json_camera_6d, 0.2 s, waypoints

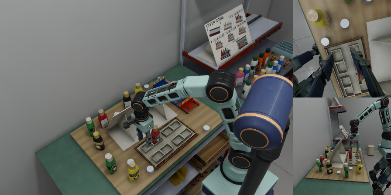R -12 217 1283, 5 71 70, -65 -51 57, 48. Base. Camera 1239, -6 -71 -70
{"arm": {"position": [-0.012, 0.217, 1.283], "rotation": [-0.762, 0.482, -0.432, -0.645, -0.511, 0.568], "gripper": 0.048}, "base": [0.000, 0.000, 0.000]}

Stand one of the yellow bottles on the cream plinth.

{"arm": {"position": [-0.033, 0.245, 1.254], "rotation": [-0.926, 0.297, -0.235, -0.375, -0.634, 0.676], "gripper": 0.048}, "base": [0.000, 0.000, 0.000]}
